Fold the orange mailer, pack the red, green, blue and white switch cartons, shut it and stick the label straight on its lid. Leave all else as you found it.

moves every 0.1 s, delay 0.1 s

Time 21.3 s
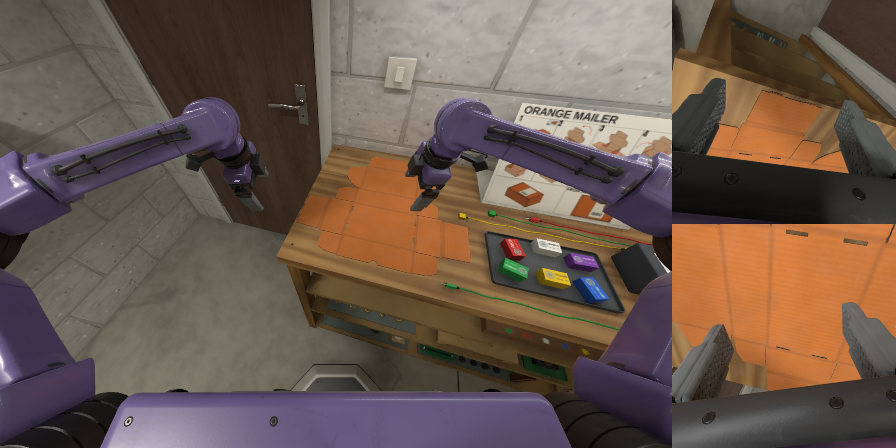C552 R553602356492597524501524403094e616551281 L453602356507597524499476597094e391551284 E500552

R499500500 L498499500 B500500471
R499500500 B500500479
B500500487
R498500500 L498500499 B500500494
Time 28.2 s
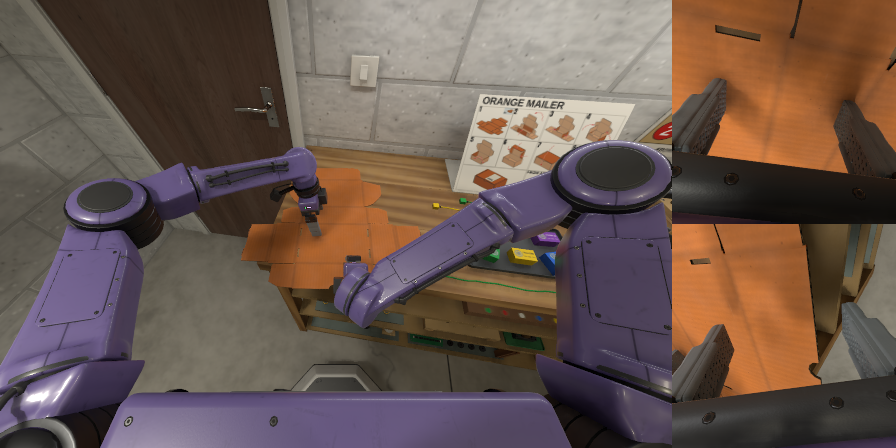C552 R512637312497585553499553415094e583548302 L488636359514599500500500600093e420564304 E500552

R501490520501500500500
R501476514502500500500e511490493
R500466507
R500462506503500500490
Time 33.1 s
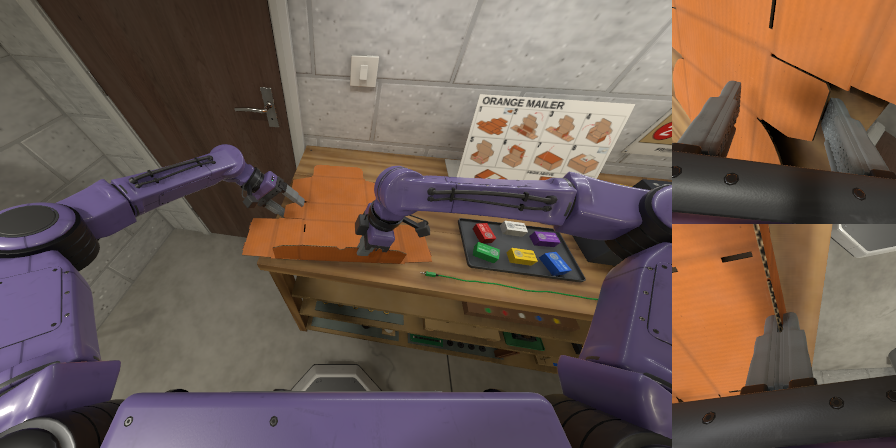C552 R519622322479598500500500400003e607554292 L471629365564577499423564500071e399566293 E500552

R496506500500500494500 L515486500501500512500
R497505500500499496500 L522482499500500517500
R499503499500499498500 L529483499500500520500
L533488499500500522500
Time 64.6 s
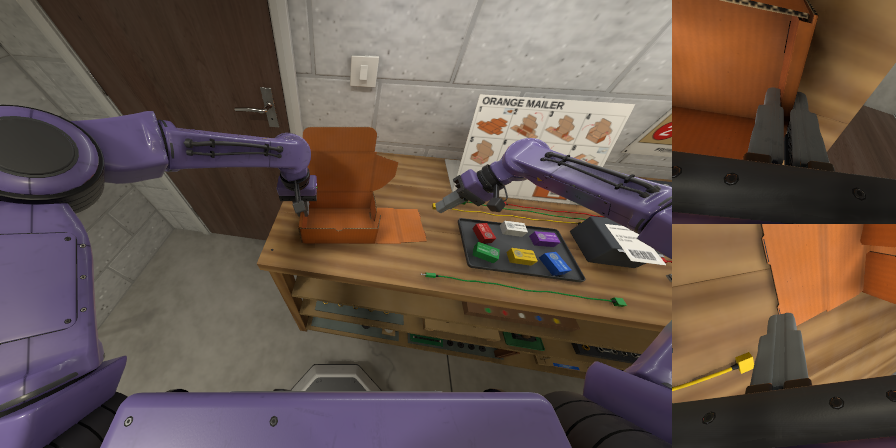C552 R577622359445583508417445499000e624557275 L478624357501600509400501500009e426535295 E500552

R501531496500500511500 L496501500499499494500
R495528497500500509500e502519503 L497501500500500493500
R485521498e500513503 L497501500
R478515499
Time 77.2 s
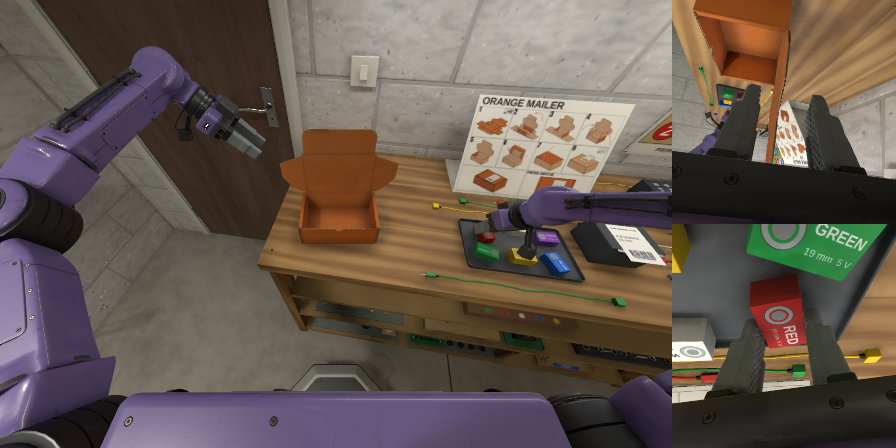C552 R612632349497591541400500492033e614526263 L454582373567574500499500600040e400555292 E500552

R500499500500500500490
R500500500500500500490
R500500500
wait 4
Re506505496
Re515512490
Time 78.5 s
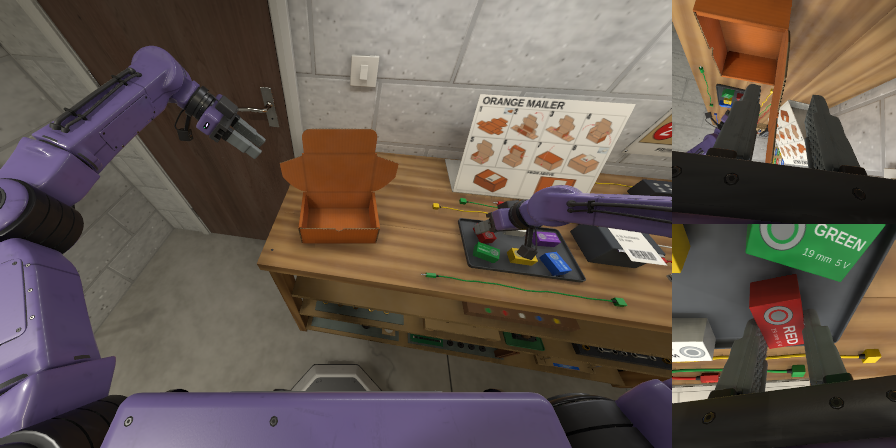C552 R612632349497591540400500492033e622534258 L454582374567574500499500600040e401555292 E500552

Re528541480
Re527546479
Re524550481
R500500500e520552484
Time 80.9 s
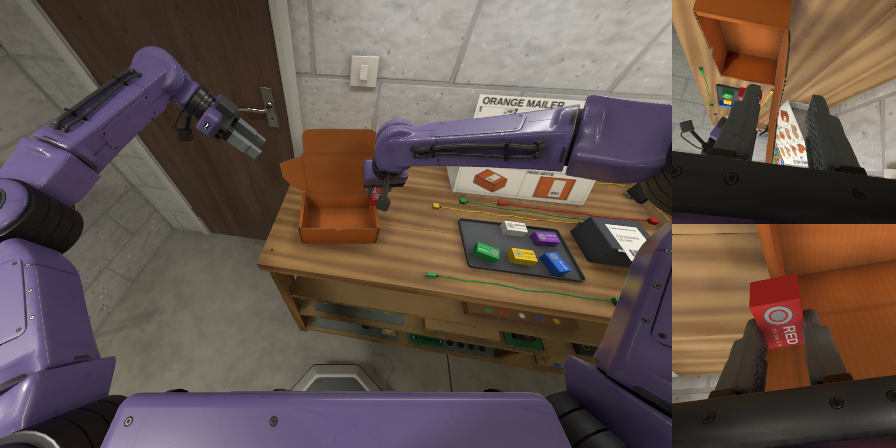C552 R523608363500592540400501498033e581528291 L454582374567574500499500600040e401555292 E500552

R420505505501501501500e434511518
R427509505500501501500e438517515
R448521507e453520513
R471534509e469523512
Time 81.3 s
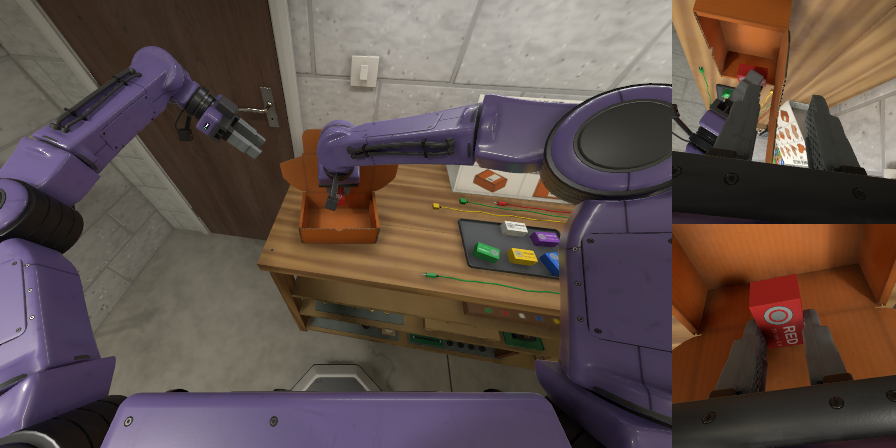C552 R498610364500592540400500499033e561532296 L454582374567574500499500600040e401555292 E500552

R490543510e483523512
R499545509e489523511
R501543506e491521510
R501538504501500500500e492518508
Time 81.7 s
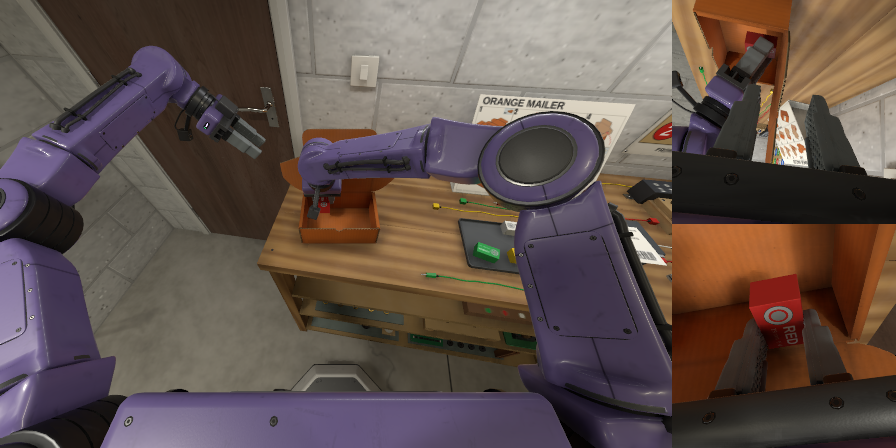C552 R493624367500592540400500499033e555540300 L454582374567574500499500600040e400555292 E500552

R501526502
R501514501
hold
hold
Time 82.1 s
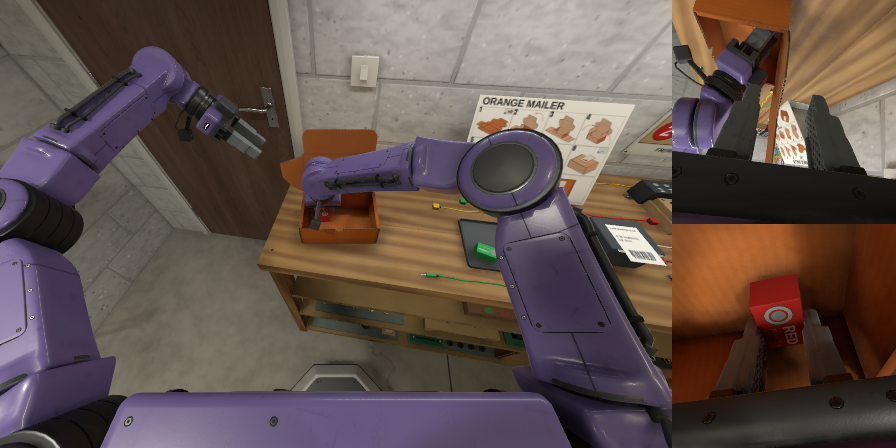C552 R494632368500591540400500499033e554543301 L454582374567574500499500600040e401555292 E500552

hold
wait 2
R500496500500500500513
R500477500
R502457499
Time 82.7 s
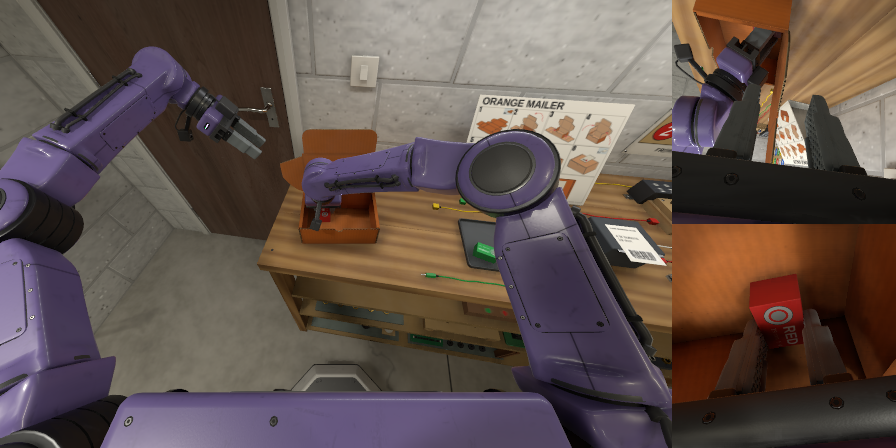C552 R494632368500591541400500499046e554542301 L454582374567574500499500600040e401555292 E500552

R510445498500501500500e517474489
R522447496500503500530e525473487
R545462495500506500500e538474486
R566478492500508500500e549474483
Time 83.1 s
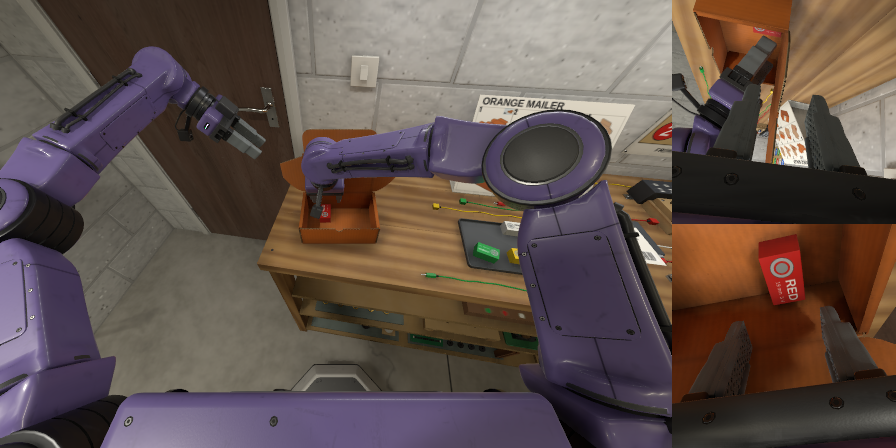C552 R498616367500591541400500501076e562533297 L454582374567574500499500600040e401555292 E500552

R582489491500510500500e557477480
R588494489499511500500e559481477
R590496488499512500500e559486474
R590497486499512500500e558490471
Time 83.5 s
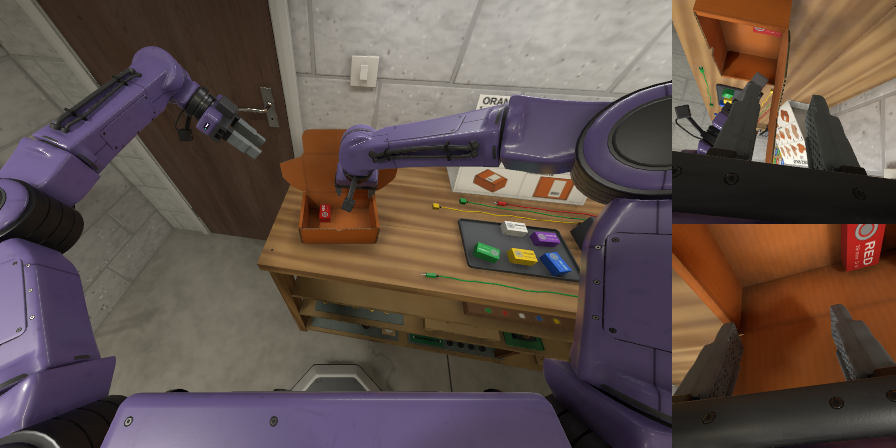C552 R523611365504591541401500511076e580526290 L454582374567574500499500600040e401555292 E500552

R588499480499512500500e557493467
R585502472499511499500e556495462
R582506463499511499500e555498457
R578508456499510499500e555502451
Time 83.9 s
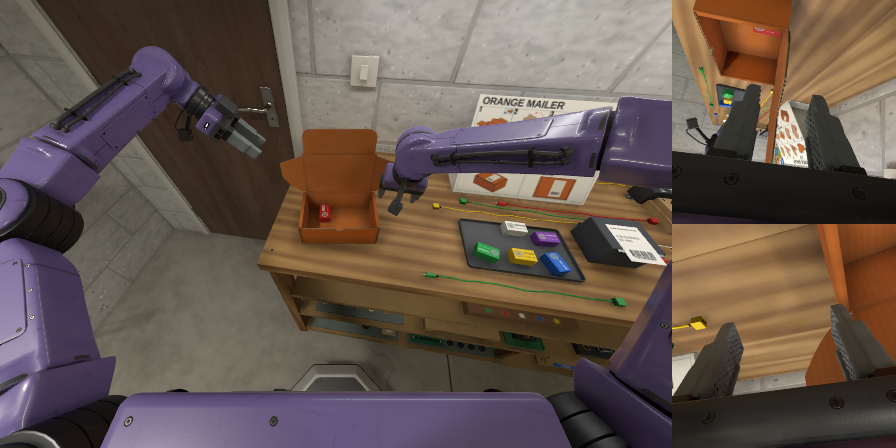C552 R551611358509591540403499524076e599524278 L454582374567574500499500600040e401555292 E500552

R576510452499510500500e555507446
R572511452499510500500e552513444
R556511460499508500500e540515454
R539509471e527513467
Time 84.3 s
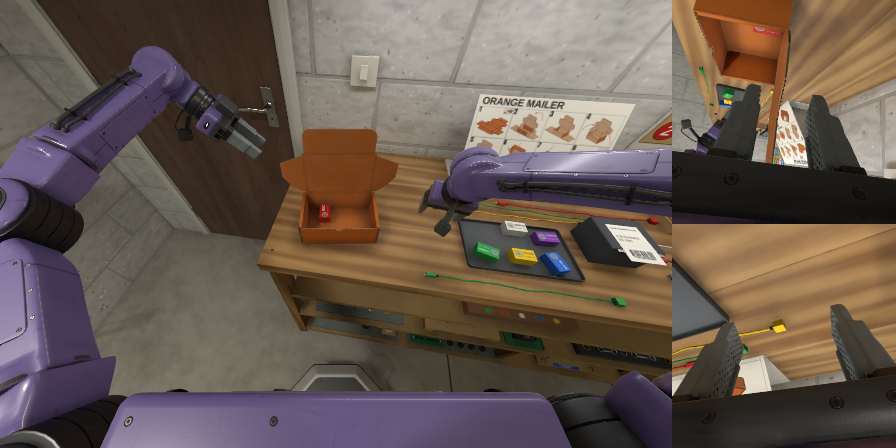C552 R576613344513591539406499534076e617528261 L454582374567574500499500600040e401555292 E500552

R526507481499504499500e517510477
R521506486
R519505487500503499500
R520505487500503499500e517517482
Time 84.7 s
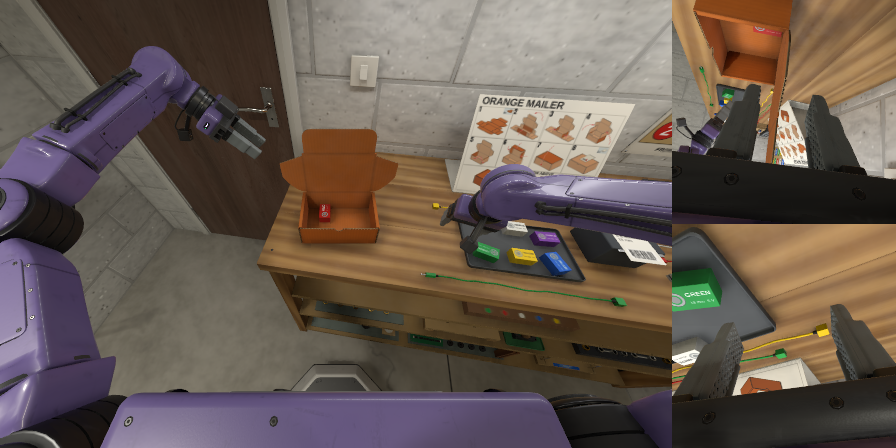C552 R585615337515591538407499538076e622531253 L454582374567574500499500600040e401555292 E500552

R519505486e533549480
R520505486499503500500e544589479
R522505485499503500500e542622476
R526506484500504500500e525633475
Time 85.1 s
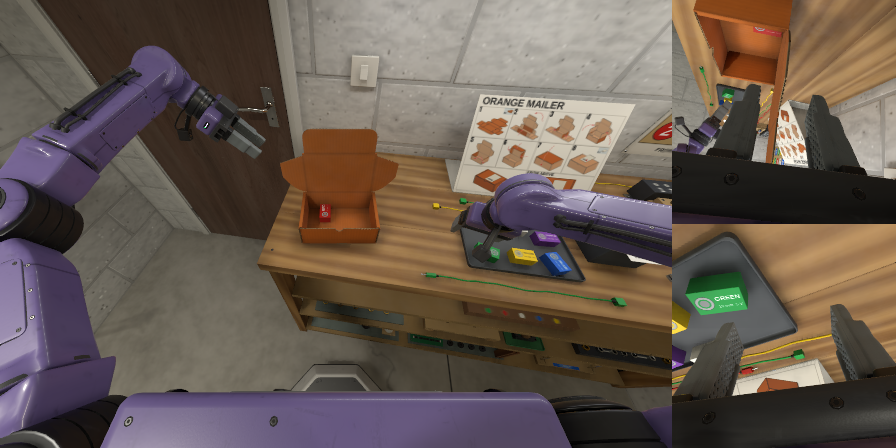C552 R591617333516591537408500540076e635554247 L454582374567574500499500600040e401555292 E500552

R529506483e507621473
R529506482500504499500e495592474
R528506481500505499500e491561474
R522505485
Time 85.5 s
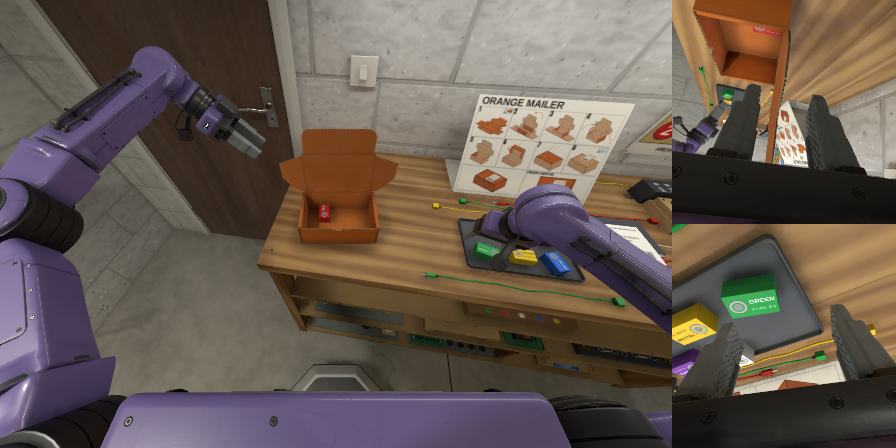C552 R600619328516591537410499543076e635589238 L454582374567574500499500600040e400555292 E500552

hold
hold
hold
hold
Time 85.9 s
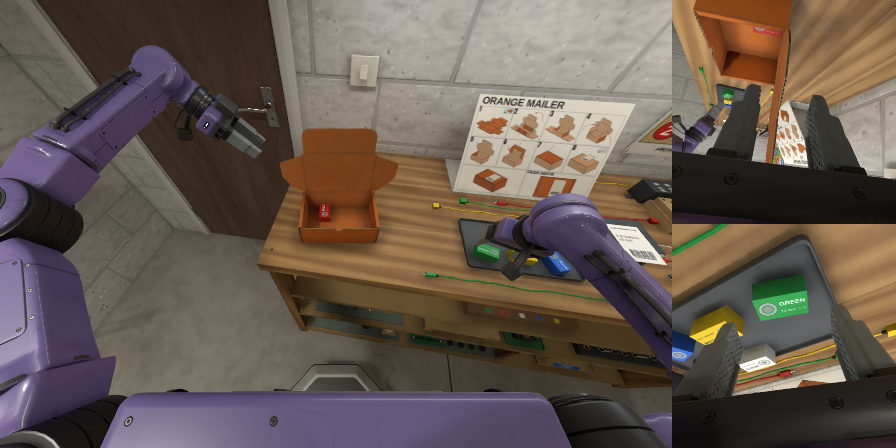C552 R604619325518591537411499545076e634593235 L454581374567574500499500600040e401555292 E500552

R503513505e502493499
R506526510e503487499
R508535513500499500500e505480499
R508535513e505477502
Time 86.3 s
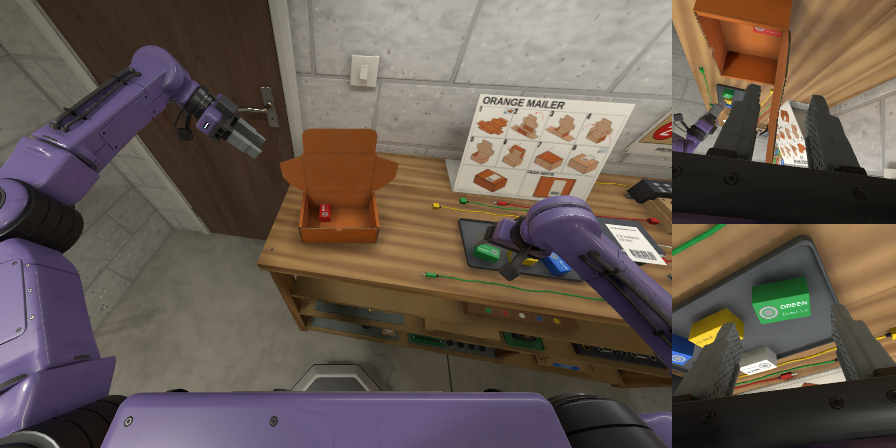C552 R605624327518591536411500546076e635589235 L454582374567574500499500600040e401555292 E500552

R506525510
hold
hold
R500501500500500500500
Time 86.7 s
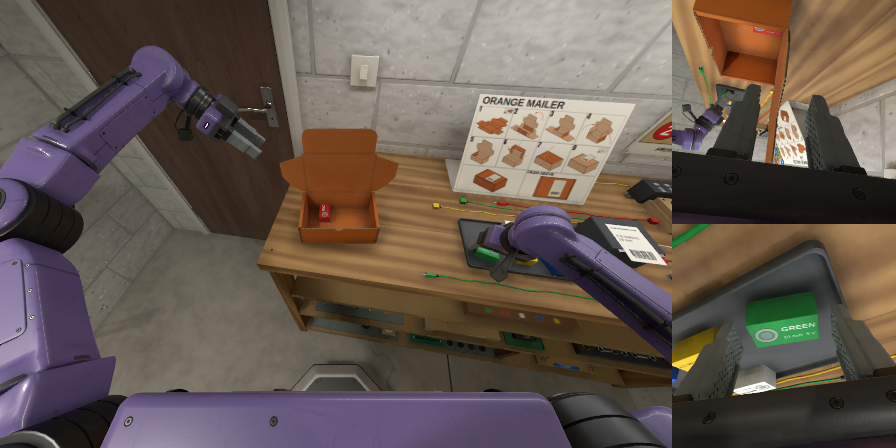C552 R607632330518591536411500545076e636585235 L454582374567574500499500600040e401555292 E500552

hold
R500500500500500500460
R500500500500500500460
R500500500500500500460
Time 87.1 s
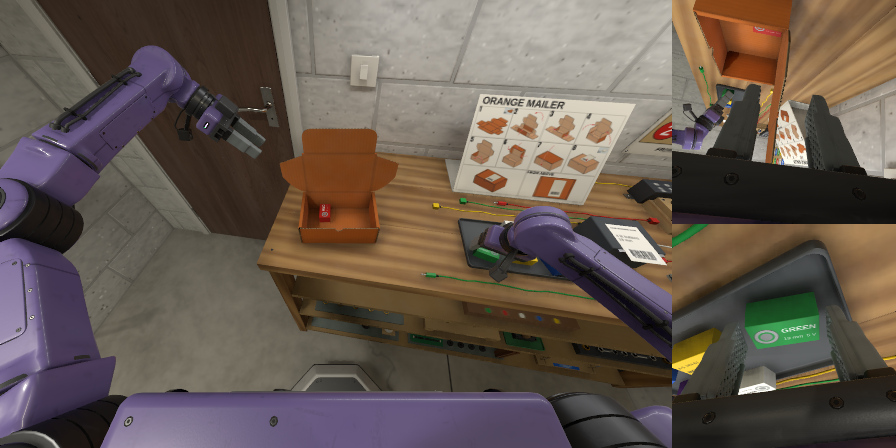C552 R607632330518591536411500545055e636585235 L454582374567574500499500600040e401555292 E500552

R500500500500500500490
R500500500500500500490
R500500500500500500490
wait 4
R499481498
R495463499
R476455509500497500500
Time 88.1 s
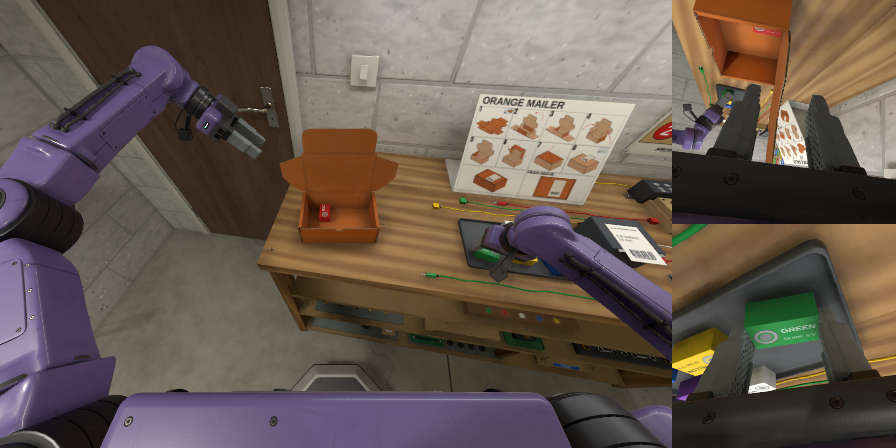C552 R607629330518591537411500545055e636584236 L454582374567574500499500600040e401555292 E500552

R455459522500493500500
R438465533500490499500
R428470539500489500500
R422474541500488501500
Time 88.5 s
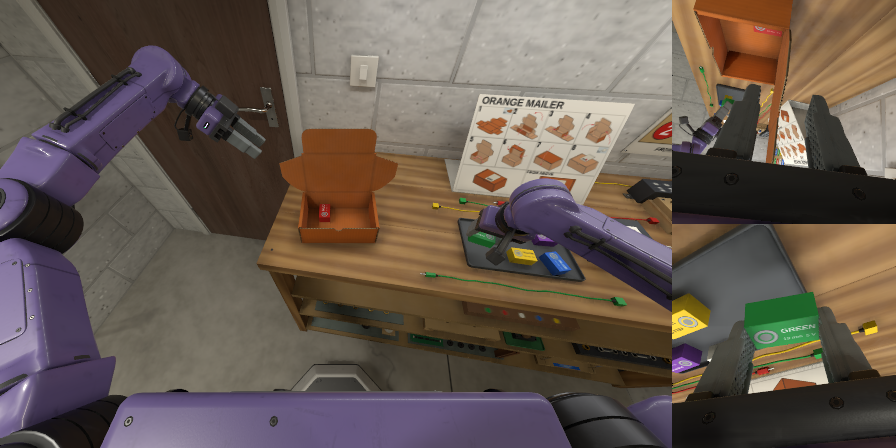C552 R593616337517591537408501539055e634557252 L454582374567574500499500600040e400555292 E500552

R419478541500487501500e451434565
R417483542500486501500e446454563
R416488542501486502500e444469560
R415491542501486502500e441479556
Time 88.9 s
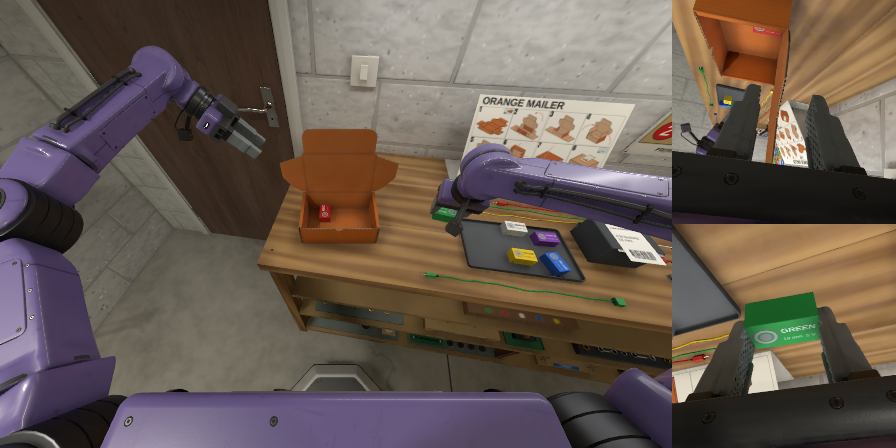C552 R568609350512592539403502526055e617538273 L454582374567574501499500600040e401555292 E500552

R415493539501487502500e440488551
R414497530501487501500e441494545
R413501520501487501500e441499539
R413504513501487501500e441503535
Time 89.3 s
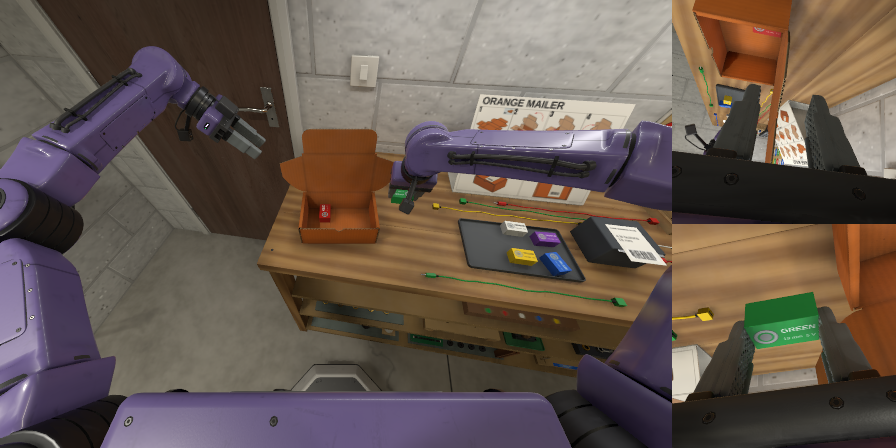C552 R541608362506592540401501512055e597534289 L454582374567574500499500600040e401555292 E500552

R417508510501488501500e443507530
R439521510e457514525
R466535510500495501500
R487545510
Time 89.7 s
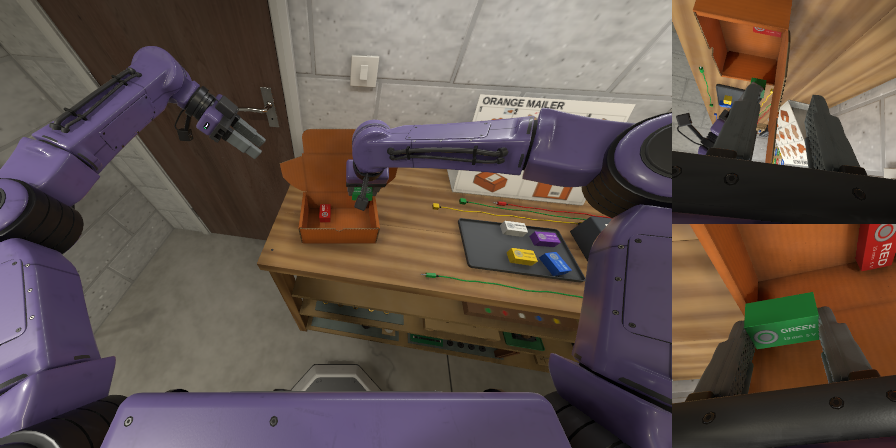C552 R517612365501591540400501501055e582538297 L454582374567574501499500600040e401555292 E500552

R498548509
R500546506
R500541503e495519509
R500528501e498514506
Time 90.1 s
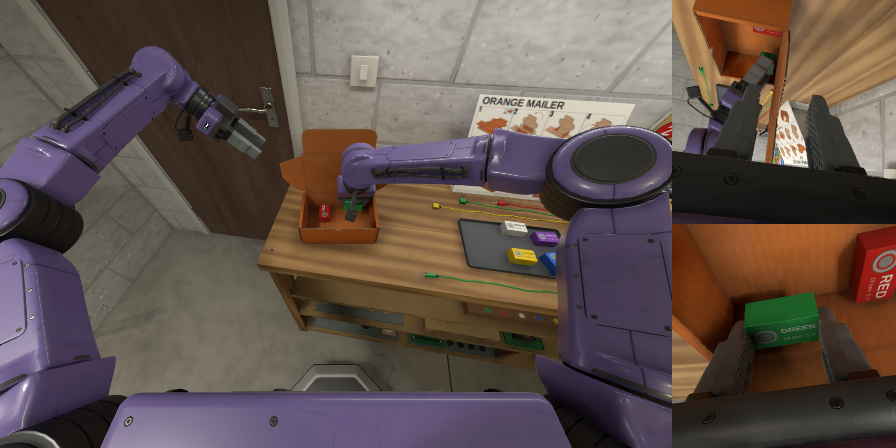C552 R515627368500592540400500499055e578544301 L454582374567574500499500600040e400555292 E500552

R500516500
hold
hold
hold
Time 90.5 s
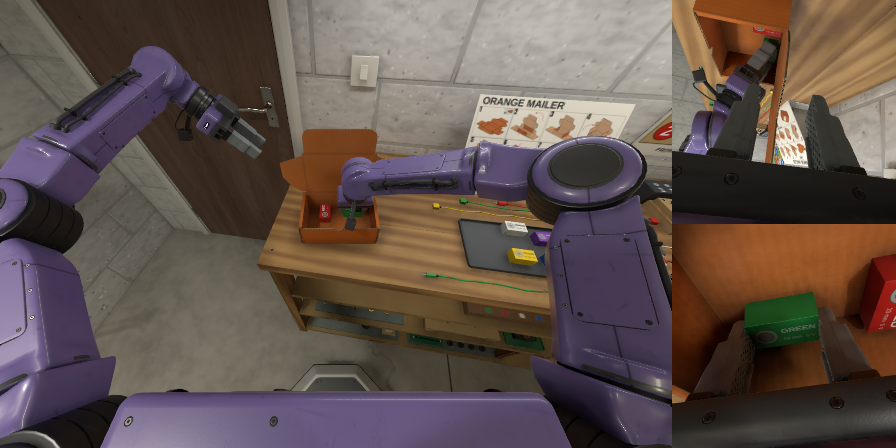C552 R515632368500592540400500499055e578546302 L454582374567574500499500600040e401555292 E500552

hold
hold
R501496500500500500513
R501478500
R502457499e508481490
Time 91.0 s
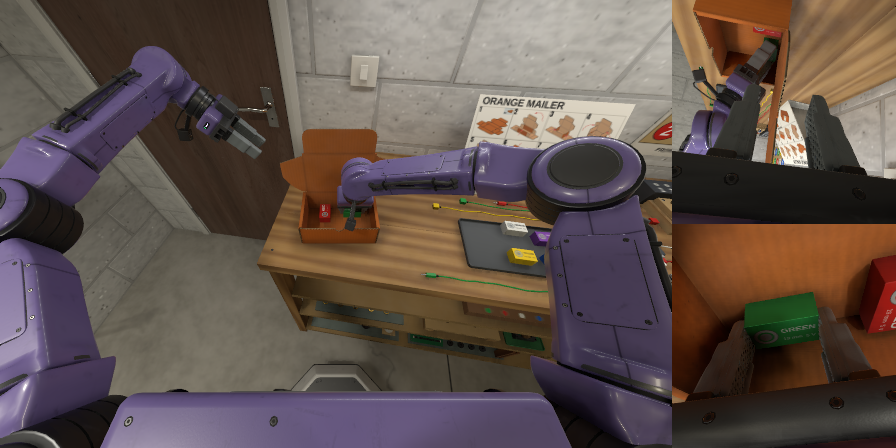C552 R515632368500592540400500499068e578545302 L454582374567574500499500600040e401555292 E500552

R507445498e515477486
R517446495500500500486e523478483
R539460492500499500500e539483478
R561476488500498500500e555491472
